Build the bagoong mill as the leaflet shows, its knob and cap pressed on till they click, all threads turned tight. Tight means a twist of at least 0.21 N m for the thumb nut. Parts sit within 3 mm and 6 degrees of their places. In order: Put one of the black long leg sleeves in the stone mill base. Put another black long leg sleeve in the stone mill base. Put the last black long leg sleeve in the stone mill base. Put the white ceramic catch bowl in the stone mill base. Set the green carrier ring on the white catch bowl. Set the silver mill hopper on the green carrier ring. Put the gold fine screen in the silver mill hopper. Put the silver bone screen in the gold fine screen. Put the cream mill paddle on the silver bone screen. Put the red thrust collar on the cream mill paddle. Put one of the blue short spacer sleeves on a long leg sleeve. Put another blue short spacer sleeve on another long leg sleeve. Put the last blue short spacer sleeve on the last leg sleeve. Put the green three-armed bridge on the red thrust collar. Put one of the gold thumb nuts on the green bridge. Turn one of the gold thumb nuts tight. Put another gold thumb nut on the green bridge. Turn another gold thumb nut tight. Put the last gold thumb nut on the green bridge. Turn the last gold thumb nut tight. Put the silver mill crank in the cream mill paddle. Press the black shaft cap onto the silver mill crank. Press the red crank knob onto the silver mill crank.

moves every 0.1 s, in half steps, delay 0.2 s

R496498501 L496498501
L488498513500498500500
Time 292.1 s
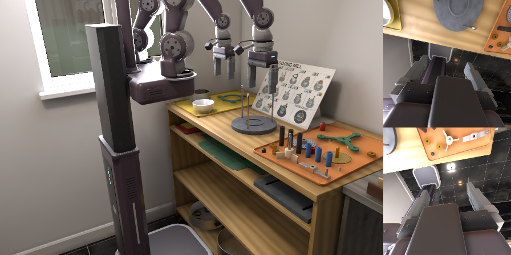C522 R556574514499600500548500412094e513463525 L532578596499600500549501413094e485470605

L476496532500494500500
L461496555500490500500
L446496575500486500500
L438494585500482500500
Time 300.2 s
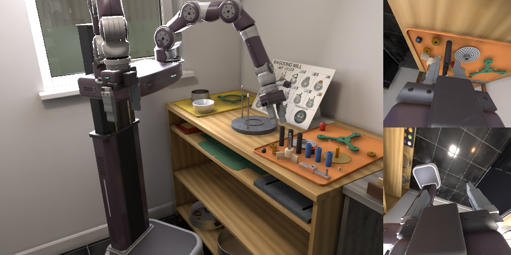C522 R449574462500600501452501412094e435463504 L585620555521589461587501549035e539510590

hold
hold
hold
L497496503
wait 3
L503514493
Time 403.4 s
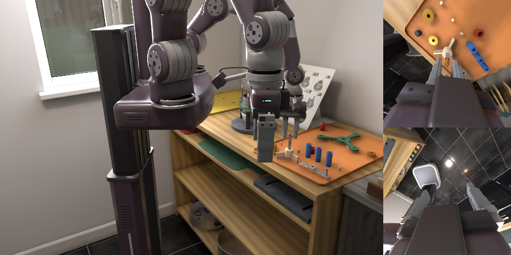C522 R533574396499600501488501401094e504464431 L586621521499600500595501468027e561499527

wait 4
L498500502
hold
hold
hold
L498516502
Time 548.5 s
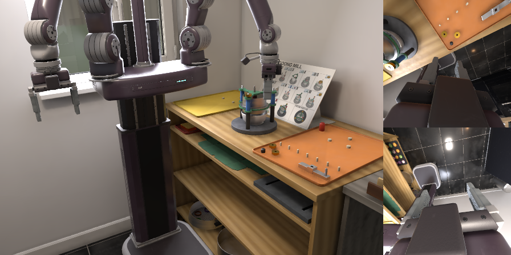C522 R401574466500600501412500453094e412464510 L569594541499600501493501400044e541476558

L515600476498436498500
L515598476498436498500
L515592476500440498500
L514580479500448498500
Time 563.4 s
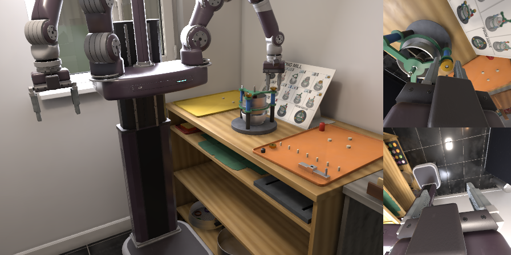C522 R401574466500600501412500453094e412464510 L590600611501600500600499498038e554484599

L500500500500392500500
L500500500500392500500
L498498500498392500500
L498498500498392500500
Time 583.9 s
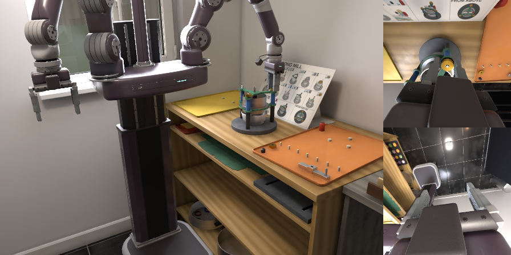C522 R401574466500600501412500453094e412464510 L590600612501600500548500412038e554484599

L498498500498392500500
L498498500498392500500
L500498498498392500500
L500498498498392500500
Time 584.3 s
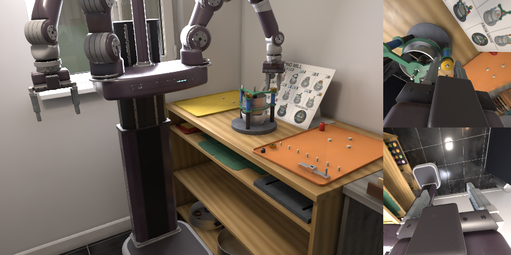C522 R401574466500600501412500453094e412464510 L590600612501600500597499477038e554484599

L500498500500392500500
L498498500500392500500
L498498500498392500500
L498496500498390498500
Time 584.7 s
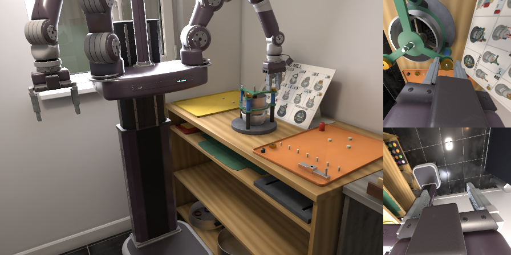C522 R401574466500600501412500453094e412464510 L590600611500600500582500557038e554484599

L500498500500398500500
L500498500500438500500
hold
hold
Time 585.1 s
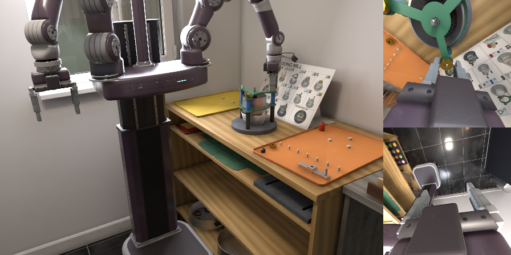C522 R401574466500600501412500453094e412464510 L590599612501600500527500596038e554484599

L498498498500500500462
hold
hold
hold
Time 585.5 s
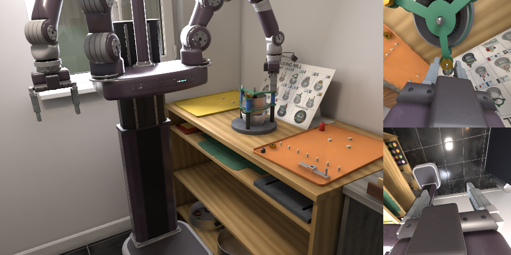C522 R401574466500600501412500453094e412464510 L590599611501600500526500597027e554484599

L498500500500508500500
L498500500500548500500
L498500500502588500500
L498500500502604500500
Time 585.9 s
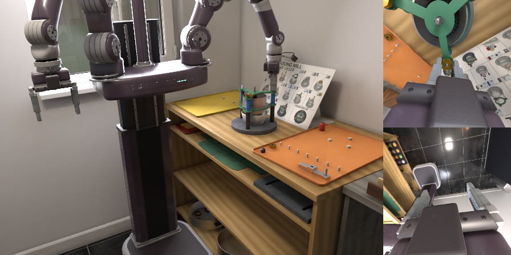C522 R401574466500600501412500453094e412464510 L590599611501600499541500591027e554484599

L498500500502606500500
L498500500502608500500
L498500500502608500500
L498500500502608498500
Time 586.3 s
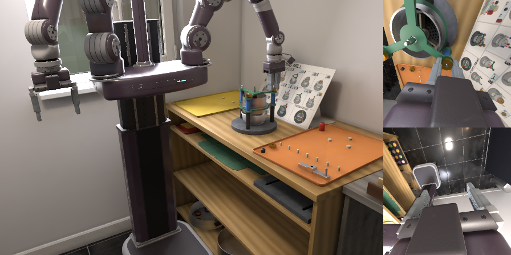C522 R401574466500600501412500453094e412464510 L590599611500600499594500533027e554484599

L498500500502608498500
L498500500502610498500
L498500500502608500500
L498500500502606500500
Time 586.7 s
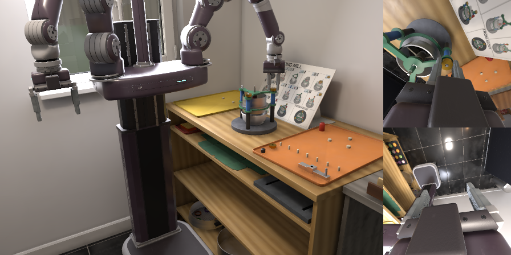C522 R401574466500600501412500453094e412464510 L590599611501600500582499443027e554484599

L498500500502608500500
L498500500502610500500
L498500500502608500500
L498500500504606499500
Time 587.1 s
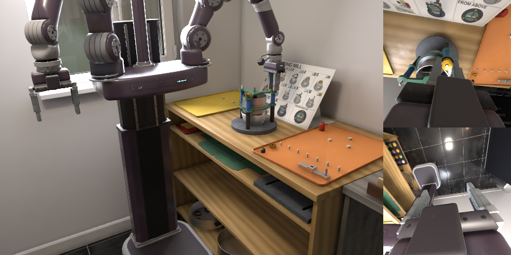C522 R401574466500600501412500453094e412464510 L590600611501600499523499403027e554484599

L498500500503608497500
L498500500502610498500
L498500500502610500500
L498500500504612499500
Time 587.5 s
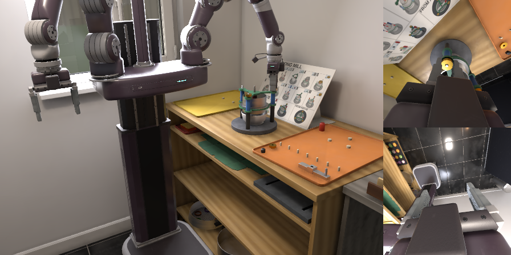C522 R401574466500600501412500453094e412464510 L590600611501600499437500422029e554484599

L500500500502604500500
L500498500502566500500
hold
hold
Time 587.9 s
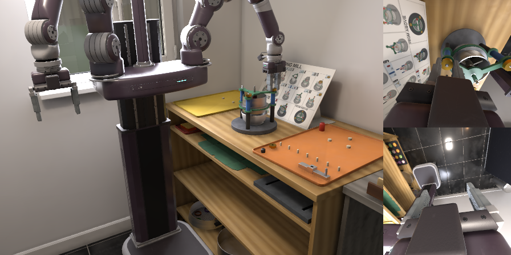C522 R401574466500600501412500453094e412464510 L590600611500600499404500471027e554485599

hold
L500498500502540498500
L500498500502572498500
L498498500500554500500
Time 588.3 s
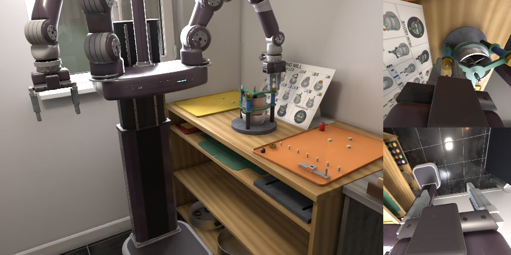C522 R401574466500600501412500453094e412464510 L590600611501600500402501482029e554484599

hold
hold
hold
L498498498502502500511
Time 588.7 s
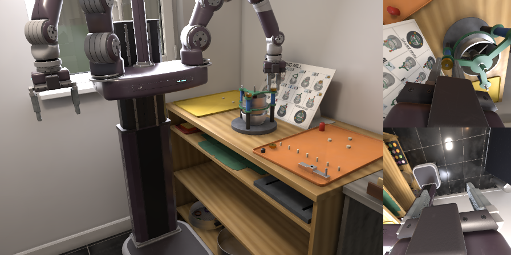C522 R401574466500600501412500453094e412464510 L590600612500600499400501506029e554485599

hold
L500498500
L500500500
hold
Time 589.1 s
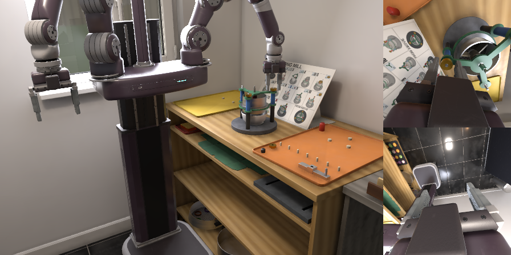C522 R401574466500600501412500453094e412464510 L590600611501600500400501506040e554484599

hold
hold
L498474500
L498450498500496500500
L495436487498480500500
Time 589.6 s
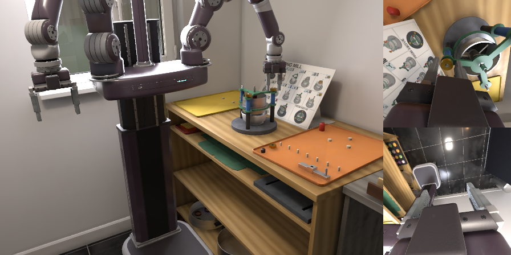C522 R401574466500600501412500453094e412464510 L590599611500600500400500506040e553483598

L494438473498462500504
L492468461500444500500
L490504455500432500500
L492526453498428500500
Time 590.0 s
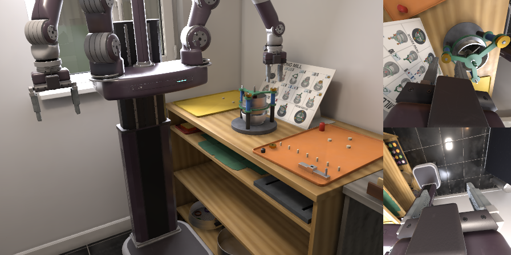C522 R400574466500600501412500453094e412464510 L589587606501600500402501479044e547476594

L490534453498430500500
L490534455498430500500
L488534453498428500500
L488534453498426500500
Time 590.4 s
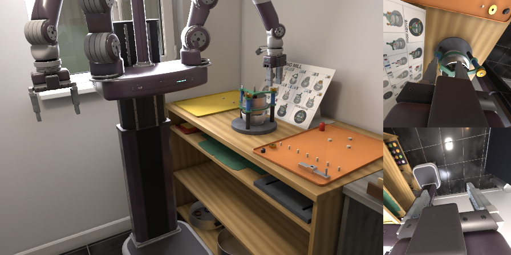C522 R401574466500600501412500453094e412464510 L587594596501600500427501431044e550478589

L488536453498428500500
L490534453498428500500
L490534453500428500500
L488536453500428500500
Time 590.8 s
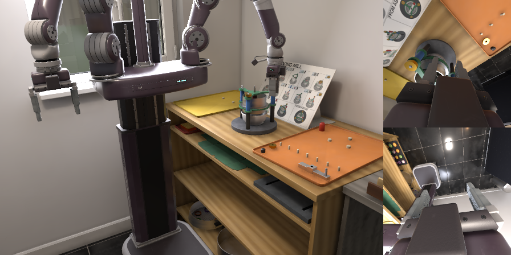C522 R401574466500600501412500453094e412464510 L585601587500600500468500405044e554483583

L490534453498428498500
L488534453498428498500
L489534455500428498500
L490534455500428500500
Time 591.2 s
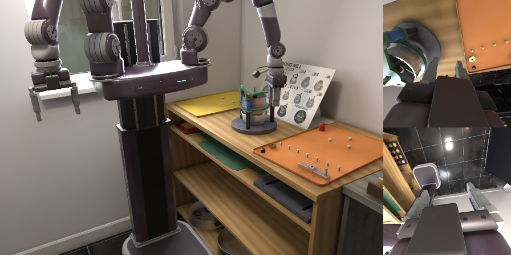C522 R401574466500600501412500453094e412464510 L583609576500600501523501403044e557488576

L490534453498428500500
L490534453498428498500
L488534453498428498500
L489534455500428500500
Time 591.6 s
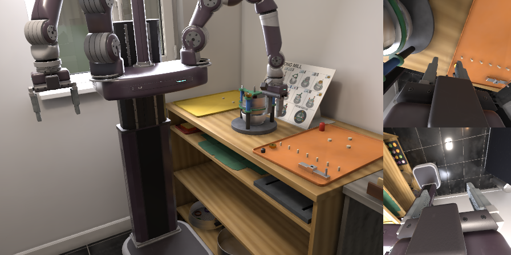C522 R401574466500600501412500453094e412464510 L581617566499600501571501429044e560495568

L489534455500428500500
L490534453498428498500
L490532455498430498500
L490528463500440500500
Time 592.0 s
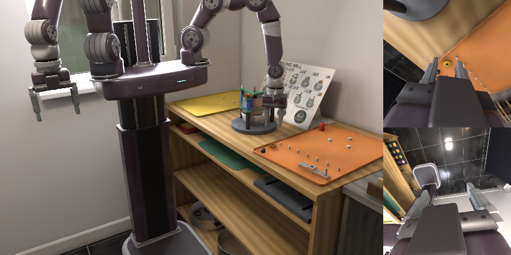C522 R401574466500600501412500453094e412464510 L579625556499600501597501477044e561502560

L492522471500452500500
L493514479500466498500
L496508489500478498500
L497502495498490500500
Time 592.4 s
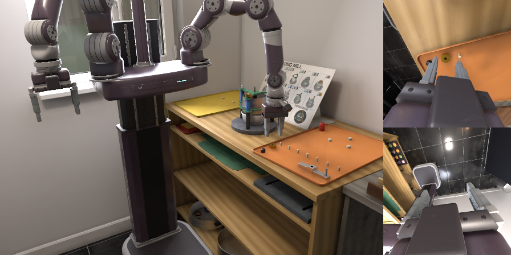C522 R401574466500600501412500453094e412464510 L577631548499600502598501519044e561507554

hold
hold
hold
hold
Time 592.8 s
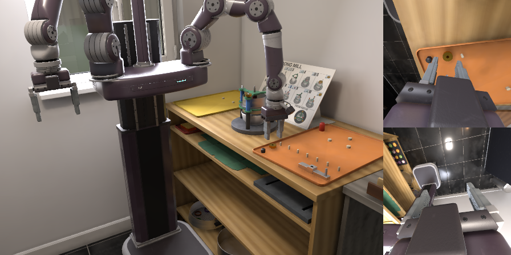C522 R401574466500600501412500453094e412464510 L577632546499600501597501526044e561508553

hold
hold
L499498504
hold
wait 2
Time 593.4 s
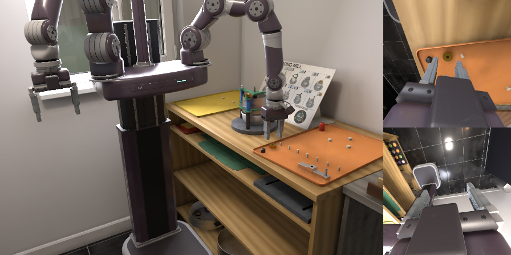C522 R401574466500600501412500453094e412464510 L577632547499600501597501526044e561508553

L498516502
L498532502
L500538502
L500540502
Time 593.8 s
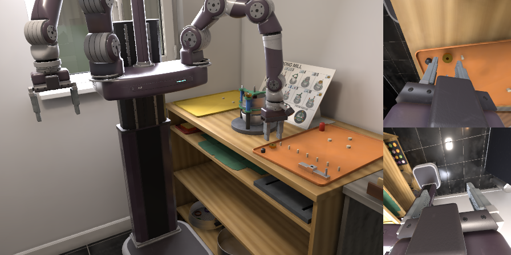C522 R401574466500600501412501453094e412464510 L577636547499600501597501526044e562511553

L498530502
L498516502
L498506502
hold
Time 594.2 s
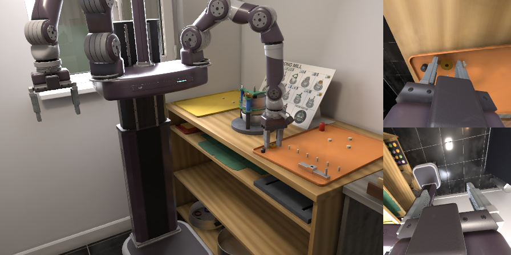C522 R401574466500600501412500453094e412464510 L577643547499600501597501526044e564518552

hold
L498498500500500500460
L498498502500500500460
L500498502500500500471
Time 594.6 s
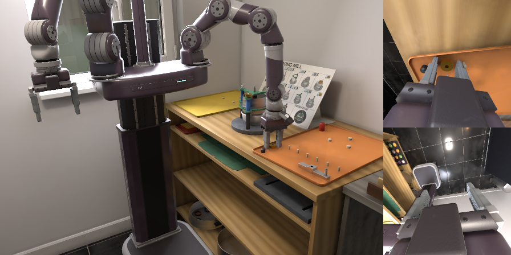C522 R401574466500600501412500453094e412464510 L577643547499600501597501526029e564518552

hold
hold
L498498500
hold
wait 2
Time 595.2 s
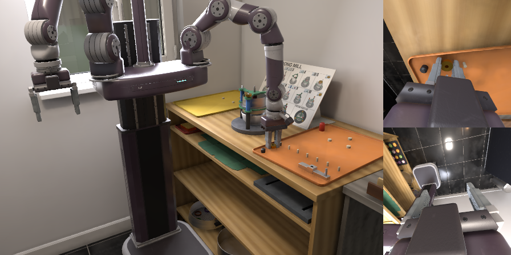C522 R401574466500600501412500453094e412464510 L577643547499600501597501526029e564518552

L498476502500498500500
L498448502500494500500
L498424502500490500500
L498408502500488500500
L497398507500484500500
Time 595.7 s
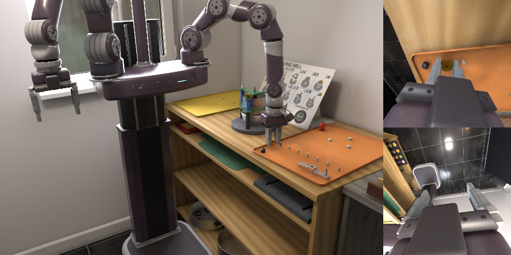C522 R401574466500600501412500453094e412464510 L577636547499600501596501529029e561508554

L495394513500480502500
L490398529500476502500
L485406546500470502500
L479420564502464502500
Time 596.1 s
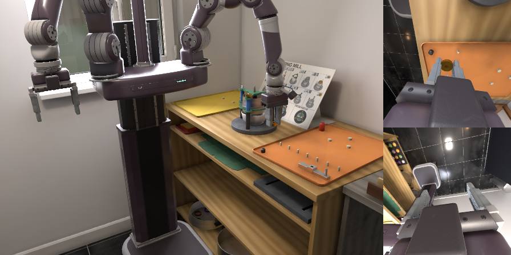C522 R401574466500600501412500453094e412464510 L576613549500600500591500542029e553489560

L474436581502462502500
L472452592502458500500
L470466598502458500500
L467476603502458502500
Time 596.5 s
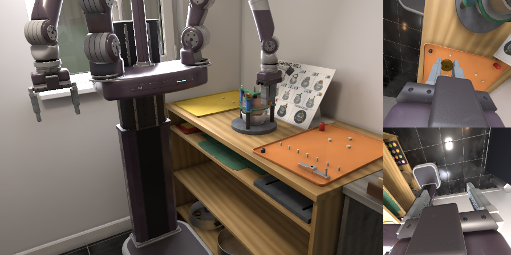C522 R401574466500600501412500453094e412464510 L572597564500600500576500565029e543476572

L467482603502458502500
L467484605502458502500
L467484605502458502500
L467484605502458500500
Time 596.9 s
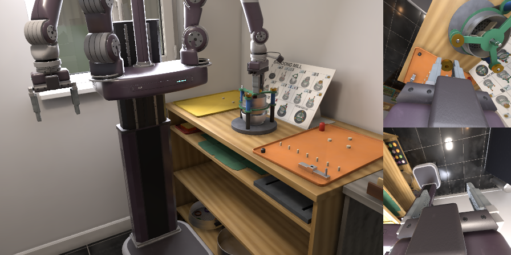C522 R401574466500600501412501453094e412464510 L565592586500600499552501586029e536471585

L467484603504456499500
L466484601504458501500
L468488599502460502500
L474502581502464502500
